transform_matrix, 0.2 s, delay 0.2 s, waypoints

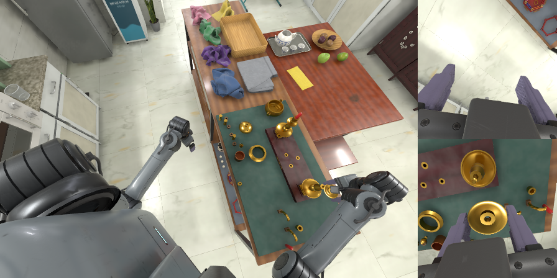R 589 -282 290, -1 0 -100, -51 -86 0, 56. L 318 337 164, 0 0 -100, 0 -100 0, 94. Base. Camera 199 40 977, 25 26 -93, 72 -70 0
right matrix: 0.862 -0.507 -0.006 0.589 -0.507 -0.862 0.000 -0.282 -0.005 0.003 -1.000 0.290; gripper: 0.056
left matrix: 1.000 0.000 0.001 0.318 0.000 -1.000 0.000 0.337 0.001 0.000 -1.000 0.164; gripper: 0.094
base: 0.000 0.000 0.000

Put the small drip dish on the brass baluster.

right matrix: 0.867 -0.499 -0.001 0.631 -0.499 -0.867 -0.002 -0.290 0.000 0.002 -1.000 0.316; gripper: 0.046
left matrix: 1.000 0.000 0.000 0.318 0.000 -1.000 0.000 0.338 0.000 0.000 -1.000 0.165
